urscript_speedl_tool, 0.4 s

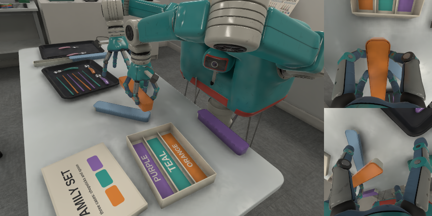R -137 329 722, 14 96 -23, 85 0 52, 126, tips 0 -72 123, 91 0 113, 0 72 123, -92 0 113. L -51 357 579, 1 100 1, -24 1 -97, 57, tips 0 35 123, 36 0 122, 0 -35 122, -36 0 122. Base. Camera 455, 3 57 82, 100 -6 0

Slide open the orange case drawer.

speedl(in_tool([-0.002, 0.000, 0.022, 0.00, 0.00, 0.00]), a=5) # right
rq_move(9) # right
set_thumb([0.000, 0.013, 0.000]) # right
set_index([0.006, 0.000, -0.003]) # right
set_middle([0.000, -0.014, 0.000]) # right
set_ring([-0.007, 0.000, -0.008]) # right
speedl(in_tool([0.000, 0.000, 0.000, 0.00, 0.00, 0.00]), a=5) # left
rq_move(170) # left
set_thumb([0.000, -0.013, -0.009]) # left
set_index([-0.015, 0.000, -0.015]) # left
set_middle([-0.003, 0.015, -0.012]) # left
set_ring([0.015, 0.000, -0.015]) # left
set_base([0.000, 0.000, 0.000])
